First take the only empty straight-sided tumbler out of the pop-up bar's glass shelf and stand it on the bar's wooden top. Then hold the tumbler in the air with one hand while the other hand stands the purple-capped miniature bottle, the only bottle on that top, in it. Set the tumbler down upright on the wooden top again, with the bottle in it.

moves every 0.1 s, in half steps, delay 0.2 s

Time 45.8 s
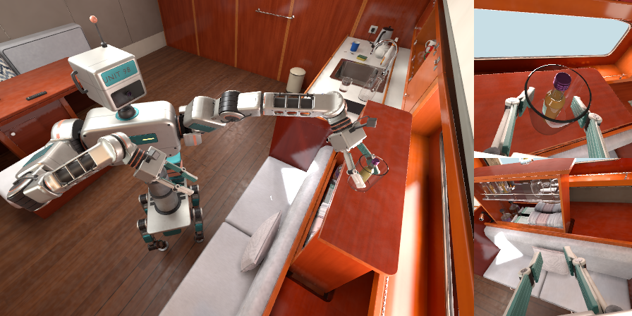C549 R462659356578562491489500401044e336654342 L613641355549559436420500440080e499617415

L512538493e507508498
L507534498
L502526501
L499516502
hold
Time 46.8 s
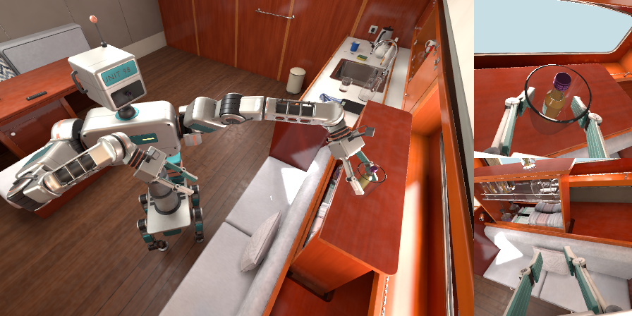C549 R462659356578562491489500401044e336654342 L615649353549559436420500439080e501619414

hold
L500500500
hold
hold
hold
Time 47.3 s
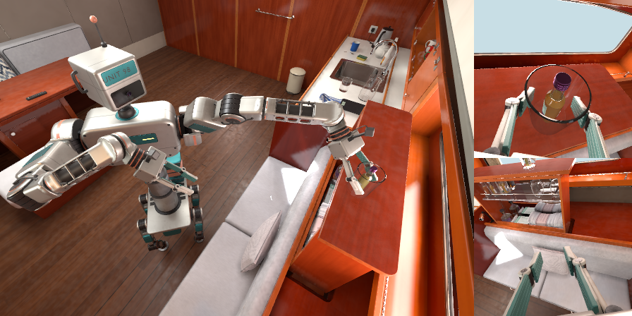C549 R462659356578562491489500401044e336654342 L615649353549559436420500440080e501619414

R500498500
hold
hold
hold
L500500500500500500532
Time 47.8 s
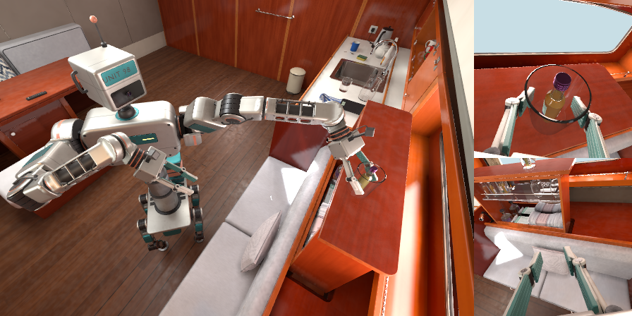C549 R462659356578562491489500401044e336654342 L615649353549559436420500440080e501619414

hold
hold
hold
hold
hold
hold
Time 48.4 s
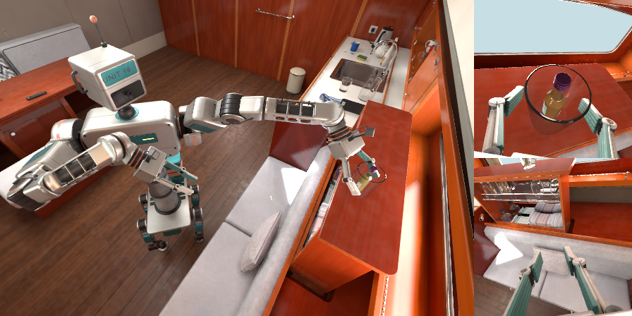C549 R462659356578562491489500401044e336654342 L615649353549559436420500440112e501619414

L493492508
L486484519
L472468536
L463456547
L455446557
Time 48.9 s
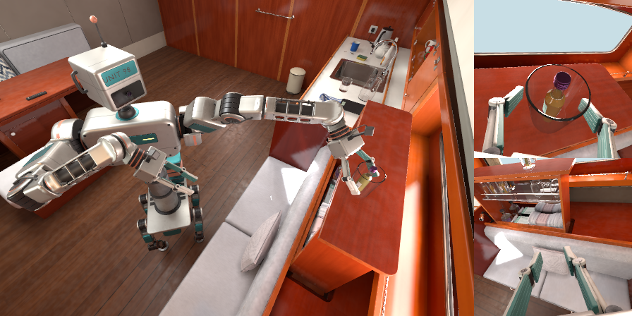C549 R462659356578562491489500401044e336654342 L614648355549559436420500440112e500618414

L450442562
L452444563
L458450556e457458533
L468462544
L478474531
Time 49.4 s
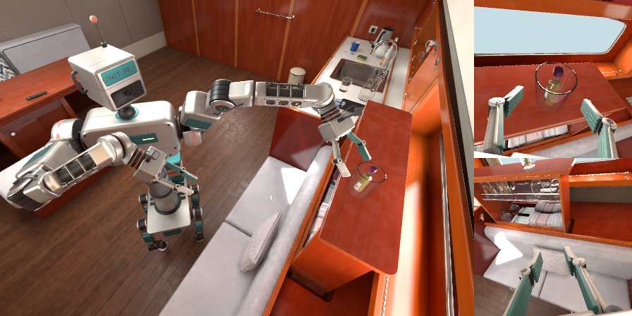C549 R462659356578562492489500401044e336654342 L605637366549558435420500440112e489608419

L487486517
hold
hold
hold
hold
